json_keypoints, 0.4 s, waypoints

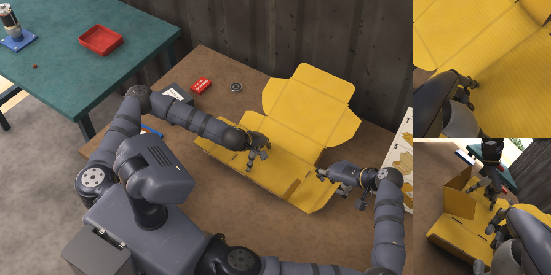R 530 -243 68, 2 29 -96, 7 95 30, 27, tips 16 19 106, 16 77 108, 6 44 74, -10 40 66, -22 39 59. L 549 22 13, 0 -1 -100, -100 8 0, 71, tips 15 11 123, 15 -106 123, 7 -43 74, -9 -40 66, -21 -39 59. Base. Camera -309 -531 1370, 47 43 -77, 58 -81 -9
{"right": {"points": [527.5, -278.6, 183.0, 528.7, -265.6, 61.4, 532.2, -220.9, 75.3], "thumb": [16.1, 18.8, 105.8], "index": [16.3, 77.5, 108.0], "middle": [6.5, 43.9, 73.8], "ring": [-10.2, 40.0, 65.9], "little": [-21.6, 39.1, 59.3]}, "left": {"points": [548.6, 22.8, 132.5, 503.6, 25.6, 12.4, 594.3, 18.0, 12.7], "thumb": [14.9, 11.3, 123.3], "index": [15.1, -106.1, 123.5], "middle": [6.5, -43.3, 74.4], "ring": [-9.5, -39.8, 66.0], "little": [-21.2, -38.8, 59.5]}, "base": [0.0, 0.0, 0.000]}

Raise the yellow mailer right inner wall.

{"right": {"points": [526.8, -323.6, 143.0, 527.3, -309.9, 21.4, 531.1, -264.2, 36.1], "thumb": [15.9, 17.5, 105.8], "index": [16.4, 77.6, 108.0], "middle": [6.5, 43.9, 73.9], "ring": [-10.3, 40.1, 65.2], "little": [-21.3, 39.1, 59.3]}, "left": {"points": [544.4, 23.4, 113.9, 510.6, 26.0, -7.2, 586.0, 20.2, -4.8], "thumb": [24.1, -1.2, 126.4], "index": [15.1, -110.3, 120.8], "middle": [6.5, -43.3, 74.5], "little": [-21.0, -38.8, 59.6]}}
